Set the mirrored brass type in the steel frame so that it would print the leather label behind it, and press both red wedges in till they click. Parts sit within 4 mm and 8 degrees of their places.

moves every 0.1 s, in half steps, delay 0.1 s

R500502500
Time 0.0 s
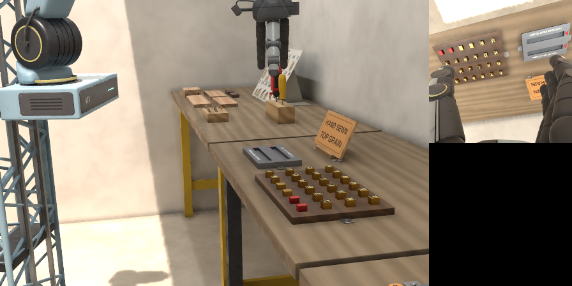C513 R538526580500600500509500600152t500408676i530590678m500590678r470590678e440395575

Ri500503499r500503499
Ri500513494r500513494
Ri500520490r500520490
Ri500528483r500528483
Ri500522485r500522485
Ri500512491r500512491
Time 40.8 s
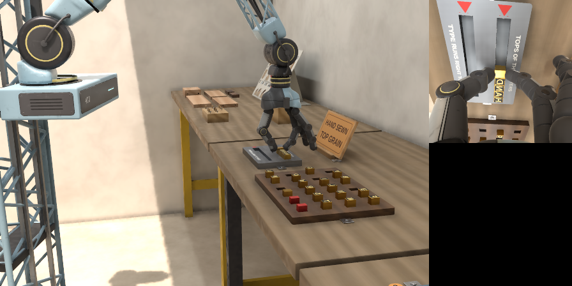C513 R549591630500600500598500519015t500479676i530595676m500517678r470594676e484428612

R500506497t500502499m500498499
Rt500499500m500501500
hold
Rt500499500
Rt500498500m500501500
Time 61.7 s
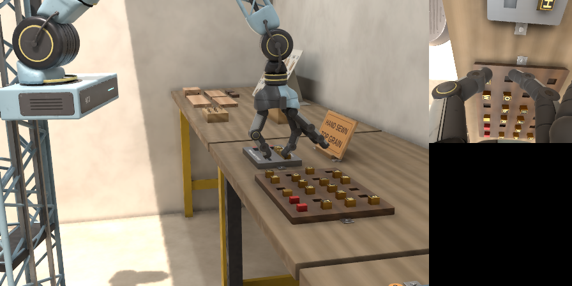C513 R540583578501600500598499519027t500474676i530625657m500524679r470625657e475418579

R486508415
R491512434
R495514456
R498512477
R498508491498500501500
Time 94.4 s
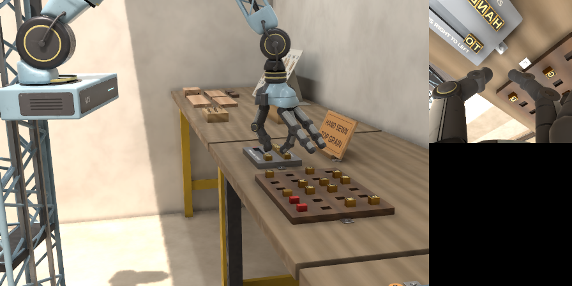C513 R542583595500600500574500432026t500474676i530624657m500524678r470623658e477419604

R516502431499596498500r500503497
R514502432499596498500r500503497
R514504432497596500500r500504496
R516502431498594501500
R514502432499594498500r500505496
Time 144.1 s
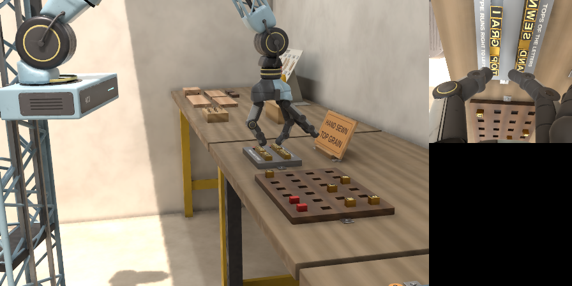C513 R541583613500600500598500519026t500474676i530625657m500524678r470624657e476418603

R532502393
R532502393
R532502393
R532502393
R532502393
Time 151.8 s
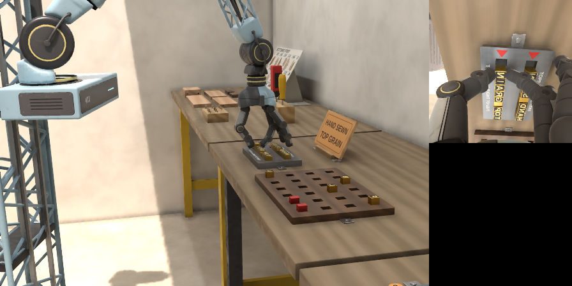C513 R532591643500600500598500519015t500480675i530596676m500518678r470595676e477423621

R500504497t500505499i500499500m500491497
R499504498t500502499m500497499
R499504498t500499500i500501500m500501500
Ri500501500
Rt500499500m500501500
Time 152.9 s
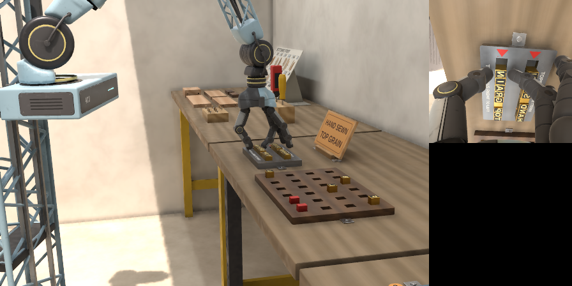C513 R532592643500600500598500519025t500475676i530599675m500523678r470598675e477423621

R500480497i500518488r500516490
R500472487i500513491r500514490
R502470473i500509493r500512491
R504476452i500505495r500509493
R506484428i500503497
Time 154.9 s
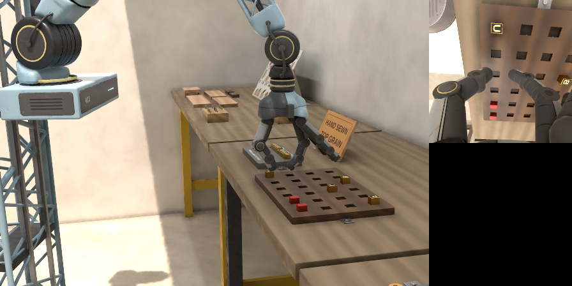C513 R541583551500600500598500519026t500475676i530624657m500524678r470625657e474420566

R507502387
R507506400
R506510418
R504514442
R504514465
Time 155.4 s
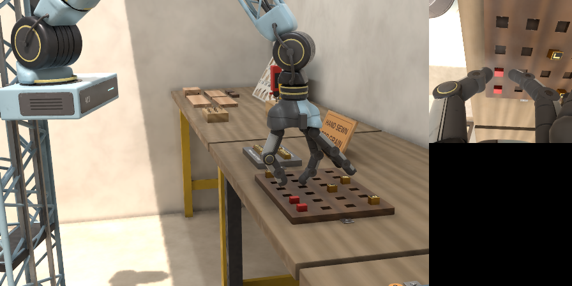C513 R543585524500600500598500519026t500475676i530624657m500524678r470625657e474427549

R502510483
hold
hold
hold
R498520501
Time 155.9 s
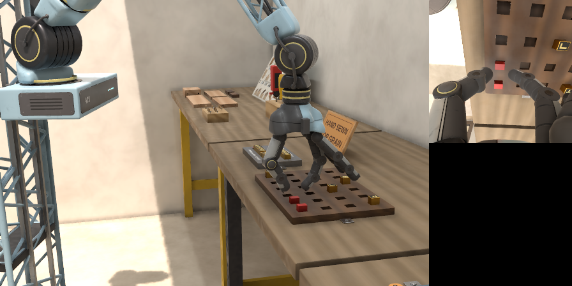C513 R544586522500600500598500519026t500475676i530624657m500524678r470625657e474428548

R498536501
R498538501
R500526500t500502500m500497500
R500514500t500505500m500494500
R500508500t500505500
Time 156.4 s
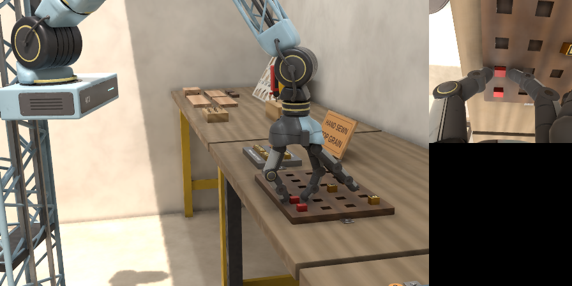C513 R544592522500600500598500519024t500475676i530624657m500522678r470625657e477432547

Rt500505500m500494500
Rt500501499m500498499
Rt500504498i500497503m500494497r500497503
Rt500505497i500493506m500491496r500493506
R500502500t500505498i500493506r500493506
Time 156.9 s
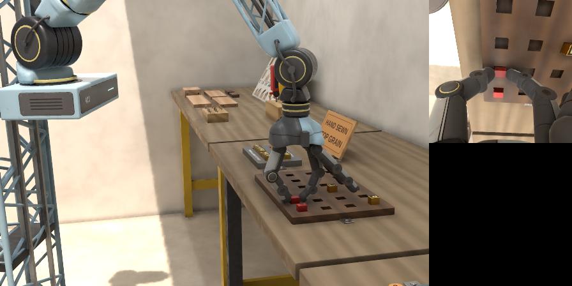C513 R544592522500600500598500519016t500478675i530623658m500518678r470624658e477432547

R501490502i500492506r500492506
R500476503t500505499i500492506r500492506
R498464511i500492506r500492506
R501462524i500492505m500493498r500492505
R503468548502500499500i500492505r500492505
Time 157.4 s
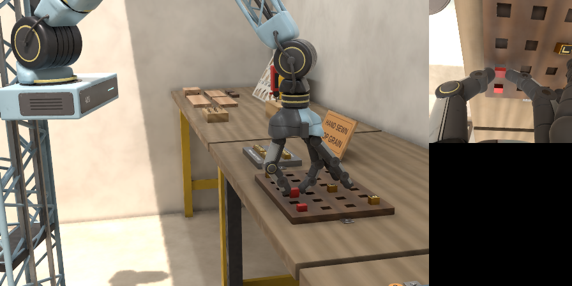C513 R544587524500600500598500519016t500479675i530611668m500518677r470611668e475429548

R502474569500500497500i500492505r500492505
R500486590i500492505r500492505
R504492605500500497500i500492504r500494503
R503500610
R502500609500500497500
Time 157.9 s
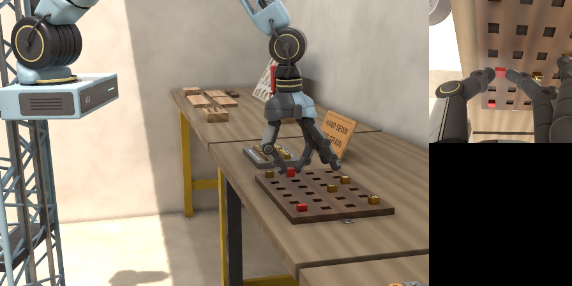C513 R544582546503600500598497519016t500479675i530599675m500518678r470600675e473422560

R503502610502500496500i500497501r500497501
R503502610
R502502609502500496500i500498501r500496501
R502502609
R502502609500498497500
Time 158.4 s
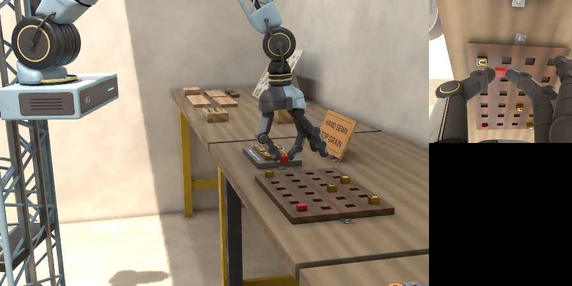C513 R544582575506600501598494518016t500479675i530595676m500518678r470595676e474418576

R503502610500498497500
R503502610502500496500
R505500609
R503500608502500496500
R502502609
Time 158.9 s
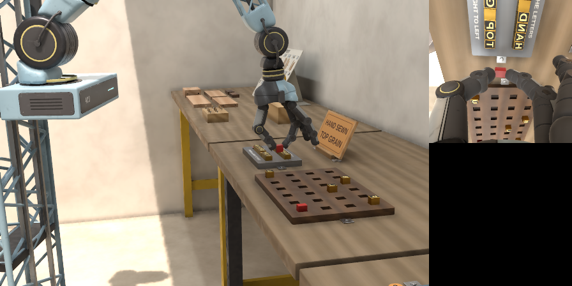C513 R545582607509600502598491519016t500479675i530595676m500518678r470594676e475417597

R502502609500500497500
R505502609502500496500
R503502610501500494500
R502502606
R502506596500500497500
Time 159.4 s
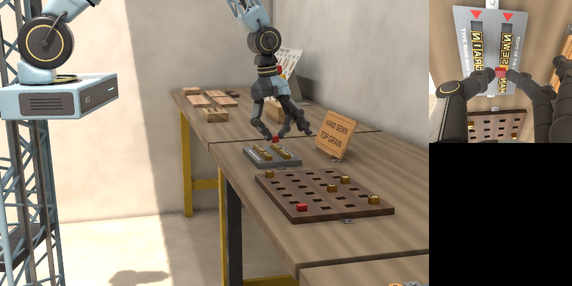C513 R545582634512599502598488519016t500479675i530595676m500518678r470594676e474418612

R503510580
R501514554500498497500
R501518534
R501526512502500499500
R502532499
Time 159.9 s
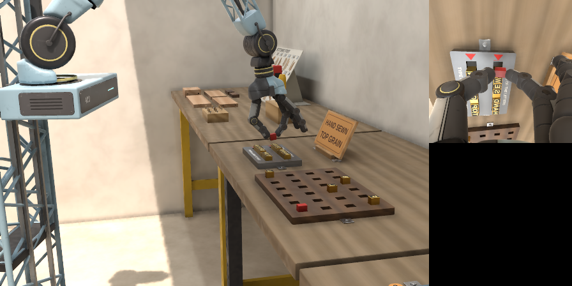C513 R545585650514599502597486519016t500479675i530595676m500518678r470594676e474421625

R499524496
hold
hold
hold
hold
hold
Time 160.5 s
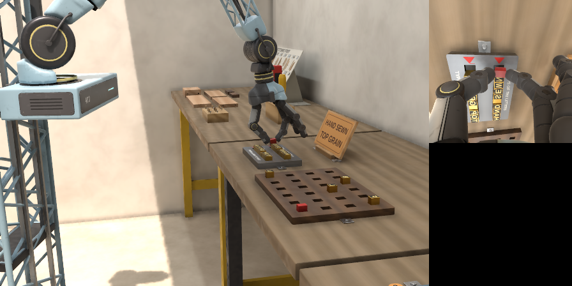C513 R545589650513599503597486519016t500479675i530595676m500518678r470594676e476424626

R500502497
R502508496
R501510494
R496510495
R495508496
R499508498498500507500
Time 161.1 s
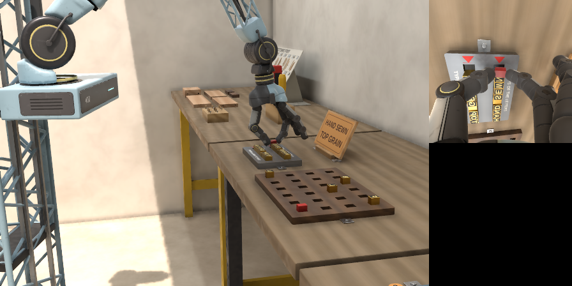C513 R545590649513599503597486519016t500479675i530595676m500518678r470594676e477424625

R504506499497500512500
R508506501496500518500
R508504501497500520500t500504499m500494498
R506506501t500501500m500498500
Rt500499500m500501500
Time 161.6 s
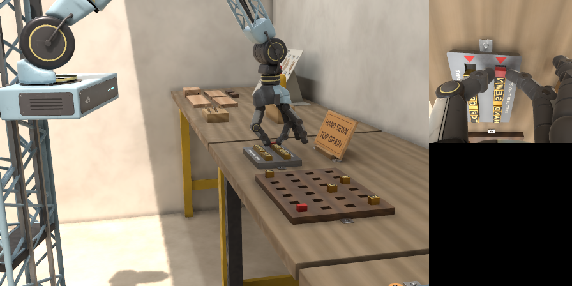C513 R545591649502600500598498519016t500479676i530595676m500518678r470594676e481428625

R499502498500500500500
Rt500499500m500501500
R500504500t500499500m500501500
Rt500497500i500502499m500504500r500502499
Rt500497500m500503500
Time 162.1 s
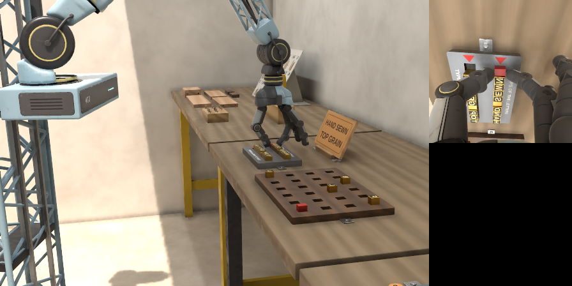C513 R546592649500600500598500519019t500477676i530595676m500519678r470594676e482429624

Ri500507497m500503500r500507497
R500500500i500516491r500514493
R500490500i500517490r500521487
R499478498i500516489r500519487
R499470488i500514489r500515489
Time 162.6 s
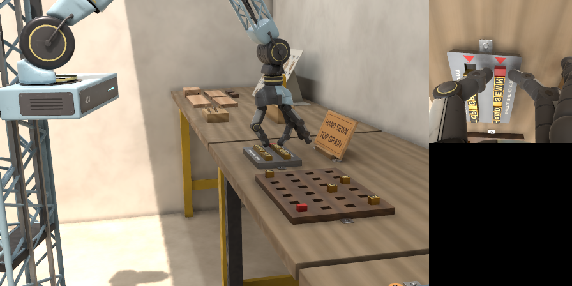C513 R546590649500600500598500519025t500475676i530611668m500523678r470612667e481428624

R501470474i500511492r500509493
R498478451i500507494
R498484431i500504497r500503498
R497490410
R497496397
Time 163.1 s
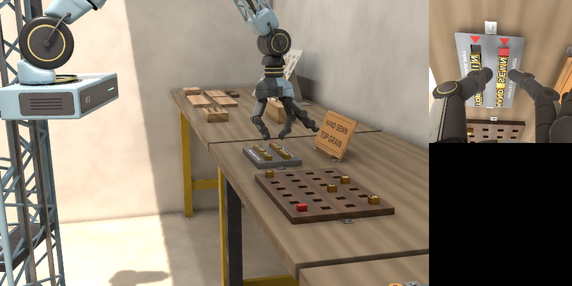C513 R546584639500600500598500519025t500475676i530624658m500523678r470624657e478423618

R498498391
R498500391
R498502391
R498502391
R497502390
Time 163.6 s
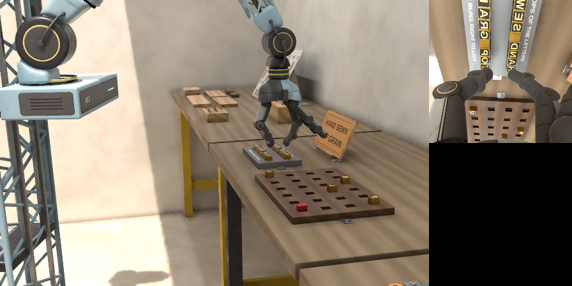C513 R546583611500600500598500519025t500474676i530625657m500523678r470625657e478420601

R498502391
R498502391
R498502391
R498502391
R498502391
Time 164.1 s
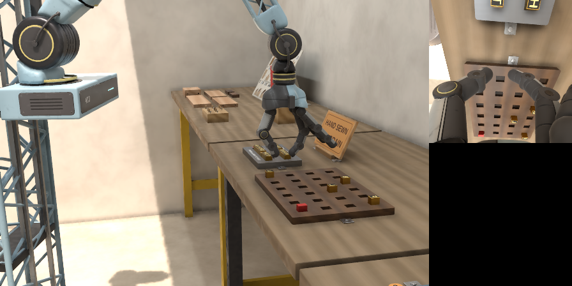C513 R546583579500600500598500519025t500474676i530625657m500523678r470625657e478420580

R498502391
R497502390
R497502390
R498504391
R499502393
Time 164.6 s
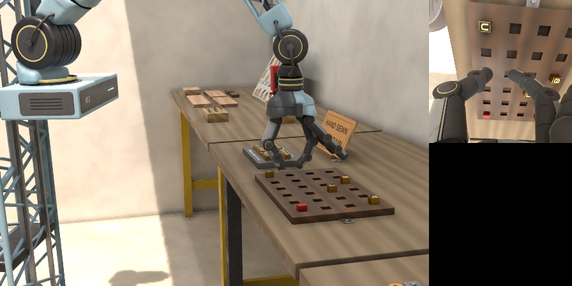C513 R546583552500600500598500519025t500474676i530625657m500523678r470625657e477422566

R497502392
R498502391
R498502394
R499506406
R498510421
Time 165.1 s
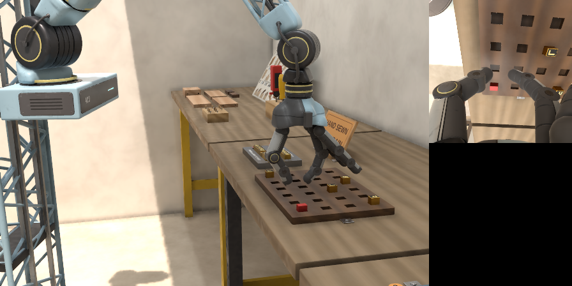C513 R546583523500600500598500519025t500474676i530625657m500523678r470625657e475427550

R500514443
R501514464
R499510486
hold
hold
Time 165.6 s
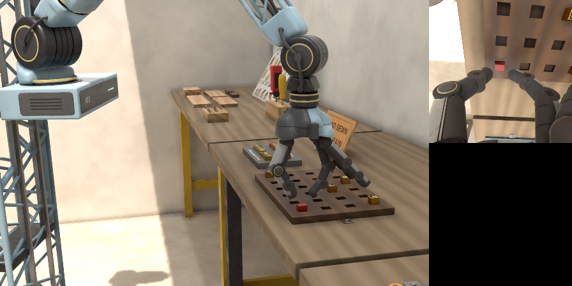C513 R546586510500600500598500519025t500474676i530625657m500523678r470625657e475432542

R500502500
R500506500
R500520500
R498534501
R500534500
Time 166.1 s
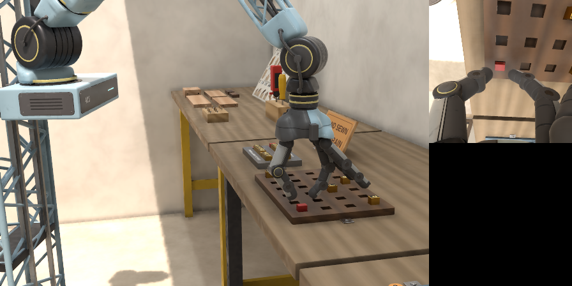C513 R546587510500600500598500519025t500474676i530625657m500523678r470625657e475432542

R498526501t500502500m500498500
R500514500t500505500m500495500
R500508500
R500504500t500505500m500495500
Rt500505500m500496500
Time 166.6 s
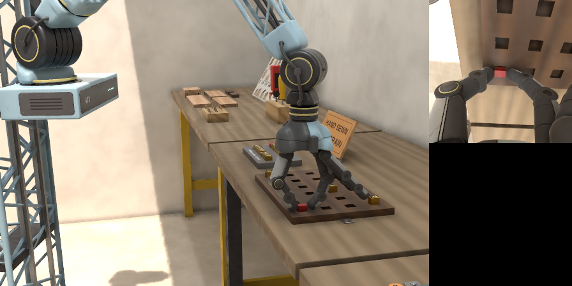C513 R546592510500600500598500519019t500477676i530625657m500520678r470625657e477436541

Rt500502499i500499501m500496498r500499501
Rt500505498i500496504m500492497r500496504
R501502502i500491507m500491496r500491508
R501490502t500506498i500491507m500491497r500491507
R500476503i500492506m500493497r500492506
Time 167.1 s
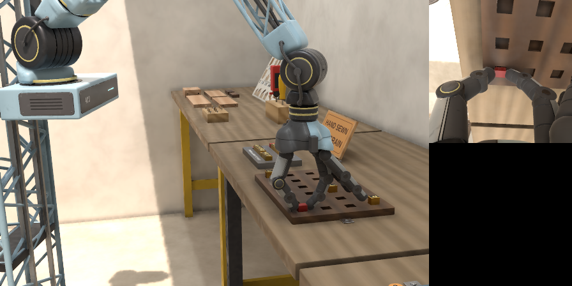C513 R546592510500600500598500519016t500479676i530619662m500518678r470619662e477436541

R498464511t500504499i500492506m500496499r500493505
R498462524t500503499i500492505r500494504
R496468548i500496503r500496502
R493476568502500499500
R492486589
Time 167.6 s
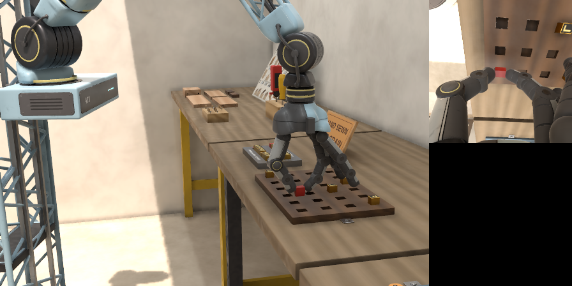C513 R545583517501600500598499519016t500479676i530609669m500518678r470609669e474429546

R490494603500500497500i500501499
R490500610500500497500
R490500610500500497500
R491502607502500496500
R489502608
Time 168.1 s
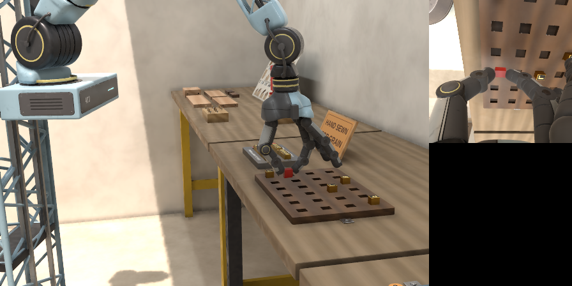C513 R542582544504600500598496519016t500479676i530610668m500518678r470609668e473421560

R489502608502500499500
R491502607502500499500
R491502607500500497500
R491500607502500496500
R490500610
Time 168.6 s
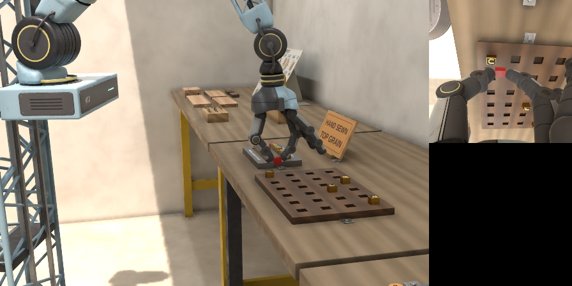C513 R539582576507600501598493519016t500479676i530610668m500518678r470609668e472415579

R489502608502500499500
R491502607500498497500
R491500607502498496500
R491502607502500496500
R491502607
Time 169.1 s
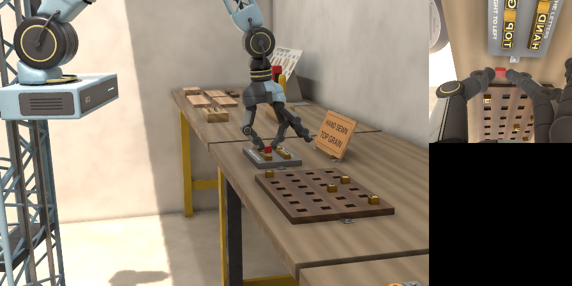C513 R536582602509600502598491519016t500479676i530610668m500518678r470609668e471414593

R489502608500500497500
R489502608
R491502607500500497500
R492502606502500496500t500504499i500499501m500494498
R491506594i500497502r500498501
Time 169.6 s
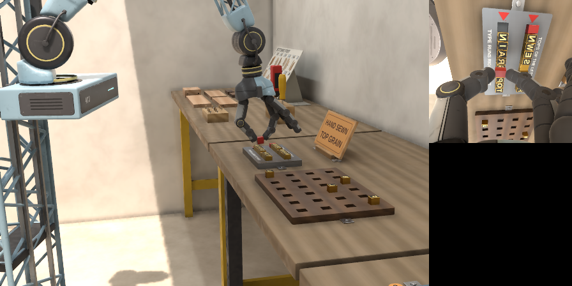C513 R533582631512599502598488519016t500479676i530610668m500518678r470609668e469413613

R490510577500500497500i500496502r500497502
R495516556t500503499i500498501m500495499r500499501
R498518534i500501499r500501500
R500526510i500503498r500502499
R500532497m500495498
